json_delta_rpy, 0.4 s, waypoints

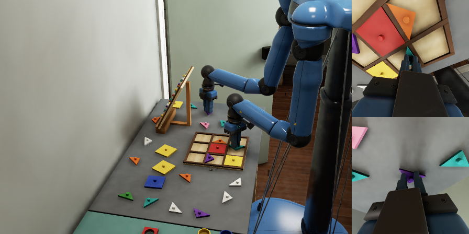R 444 -350 821, 0 0 -100, 70 -72 0, 22. L 311 25 835, -4 1 -100, -78 -63 2, 10. Base. Camera 408 1610 1858, 10 -87 -48, -100 -9 -4

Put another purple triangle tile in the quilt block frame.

{"right": {"position": {"x": 0.2, "y": -0.2, "z": -0.4}, "rotation": {"roll": -0.1, "pitch": -0.1, "yaw": 0.0}, "grip": 0.00}, "left": {"position": {"x": -2.0, "y": -1.2, "z": -6.4}, "rotation": {"roll": -0.3, "pitch": -2.2, "yaw": 0.0}, "grip": 0.00}, "base": {"forward": 0.0, "left": 0.1, "turn_left": 0.0}}
